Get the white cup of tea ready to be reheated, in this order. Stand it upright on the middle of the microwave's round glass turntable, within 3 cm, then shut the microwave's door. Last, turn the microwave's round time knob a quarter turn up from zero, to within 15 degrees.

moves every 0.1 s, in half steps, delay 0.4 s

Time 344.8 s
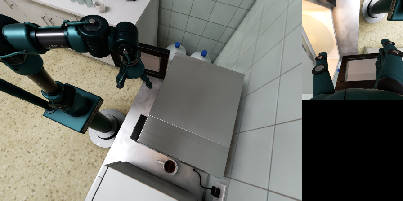C570 R481642329500600500408500539126t500424645i535574647m512574647r488574647l465574647

hold
R497502494500510498500t500503500i500496500m500496500r500496500l500496500
R495506486501524494500t500504500i500495500m500495500r500495500l500495500
R487512475503542492500t500504500
R482516466505560487500t500504500i500496500m500496500r500496500l500496500
R480518460509570485500i500496500m500496500r500496500l500496500
R480520456510576483500t500503500i500496500m500496500r500496500l500496500
R480522456515576484500t500503499i500496499m500496499r500496499l500496499
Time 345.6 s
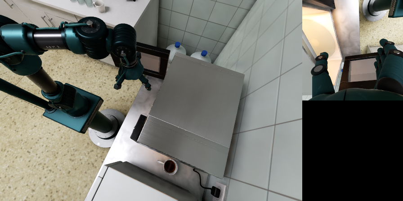C570 R480643326503600501415503553123t500428645i535569647m512569647r488569647l465569647

R478520456517576484500t500503499i500496499m500496499r500496499l500496499
R478520456519576484500t500503500i500496500m500496500r500496500l500496500
R478520456520574484500t500503500i500495500m500495500r500495500l500495500
R480522456523574486500t500504500i500494500m500494500r500494500l500494500
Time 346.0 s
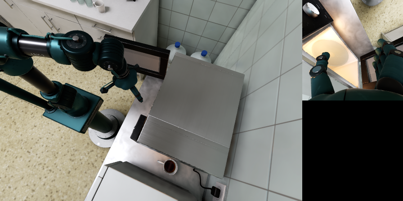C570 R476647318515599503452504588114t500432645i535564647m512564647r488564647l465564647

R480522456525572485500t500504500
R480520458525572485500t500504499i500495500m500495500r500495500l500495500
R478520458527572485500t500504499i500494500m500494500r500494500l500494500
R480520458529572485500t500504499i500494500m500494500r500494500l500494500
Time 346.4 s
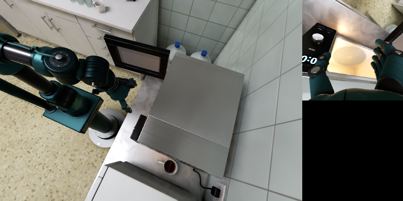C570 R472651309528596506503493600105t500435645i535558646m512558646r488558646l465558646

R480522458528572483500t500505500i500494500m500494500r500494500l500494500
R482522458530570483500t500505500i500494500m500494500r500494500l500494500
R482520458532570483500t500506500i500494500m500494500r500494500l500494500
R482520458535570484500t500506500i500495500m500495500r500495500l500495500
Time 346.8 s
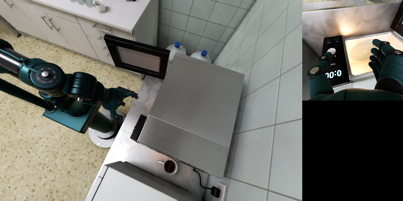C570 R468655300541591506549472583094t500439644i535551646m512551646r488551646l465551646

R482520460533568485500t500506500i500495500m500495500r500495500l500495500
R484522457534568482500t500507500i500495500m500495500r500495500l500495500
R486522457536568482500t500507500i500495500m500495500r500495500l500495500
R488522459538566480500t500507500i500495500m500495500r500495500l500495500
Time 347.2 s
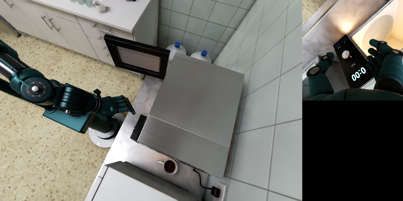C570 R465659291554584502576450541083t500444644i535545646m512545646r488545646l465545646

R490520459538564480500t500506500i500495500m500495500r500495500l500495500
R490520459538564480500t500506500i500495500m500495500r500495500l500495500
R492522459540564480500t500505500i500495500m500495500r500495500l500495500
R494522458542564478500t500505500i500495500m500495500r500495500l500495500
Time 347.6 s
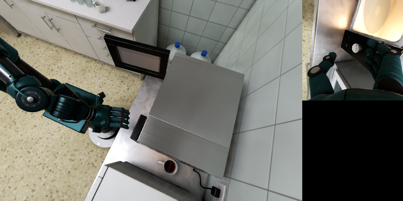C570 R462664283563577495576436489071t500450644i535539646m512539646r488539646l465539646

R498522458542562478500t500505500i500495500m500495500r500495500l500495500
R502522458544560476500t500505500i500495500m500495500r500495500l500495500
R506524457546560475500t500505500i500495500m500495500r500495500l500495500
R510522457546560475500t500505500i500495500m500495500r500495500l500495500
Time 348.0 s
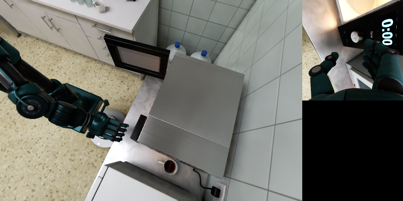C570 R461668274570570486551438441060t500455644i535534646m512534646r488534646l465534646

R516522458548558475500t500505500i500495500m500495500r500495500l500495500
R520522458548554473500t500505500i500495500m500495500r500495500l500495500
R524524457547552471500t500505500i500495500m500495500r500495500l500495500
R523520466542546476500t500505500i500495500m500495500r500495500l500495500
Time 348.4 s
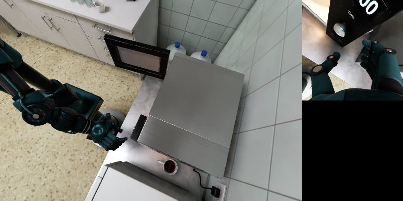C570 R462672265573564477509457410050t500460644i535528646m512528646r488528646l465528646

R518516474532534481500t500505500i500495500m500495500r500495500l500495500
R511508485519522486500t500505500i500495500m500495500r500495500l500495500
R505504491507510493500t500505500i500495500m500495500r500495500l500495500
Rt500505500i500495500m500495500r500495500l500495500
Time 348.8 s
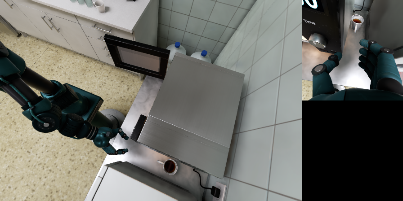C570 R466677257575559470470490405040t500464644i535523646m512523646r488523646l465523646

R500500500t500505500i500495500m500495500r500495500l500495500
Rt500505500i500495500m500495500r500495500l500495500
Rt500505500i500495500m500495500r500495500l500495500
Rt500505500i500495500m500495500r500495500l500495500
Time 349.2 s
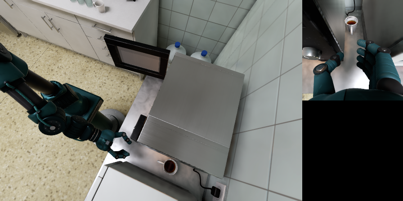C570 R468678254576557468461500408030t500469645i535517646m512517646r488517646l465517646

Rt500505500i500495500m500495500r500495500l500495500
Rt500505500i500495500m500495500r500495500l500495500
Rt500505500i500495500m500495500r500495500l500495500
Rt500505500i500495500m500495500r500495500l500495500
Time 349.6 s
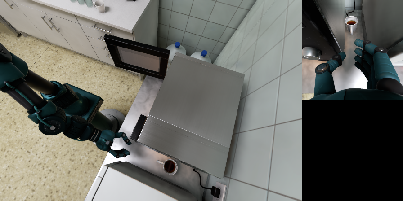C570 R468678255576557468461500408019t500474644i535511647m512511647r488511647l465511647

Rt500505500i500497500m500497500r500497500l500497500
Rt500505500
Rt500505500
Rt500505500
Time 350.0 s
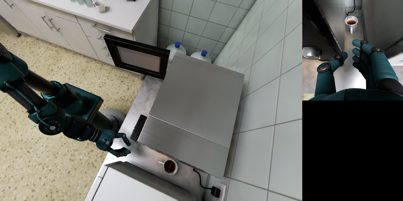C570 R468678255576557468461500408009t500479644i535506647m512506647r488506647l465506647

R503506494t500505500
R511512485500500498500t500505500
R518522476500500496500t500505500
R523528470497500494500t500505500
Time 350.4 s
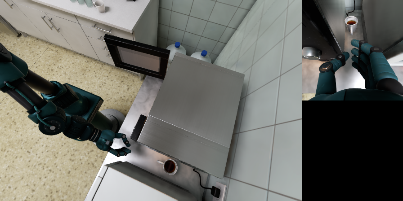C570 R468678255576557468461500408003t500483644i535504647m512504647r488504647l465504647

R531534469497500494500t500505500
R539538472497500494500t500505500
R544540478497500492500t500505498i500498499m500498499r500498499l500498499
R544542478495500490500t500513493i500494497m500494497r500494497l500494497
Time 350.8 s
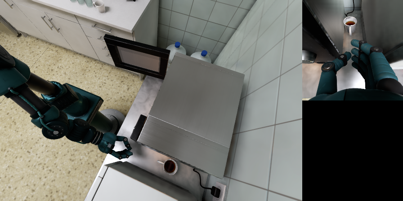C570 R471682250577555468461500408000t500488644i535504647m512504647r488504647l465504647

R544544480495500490500t500522486i500490495m500490495r500490495l500490495
R544544480497500492500t500521487
R546542479497500492500t500513493i500497499m500493497r500493497l500497499
R546540477497500492500t500506497i500503502m500495498r500495498l500503502
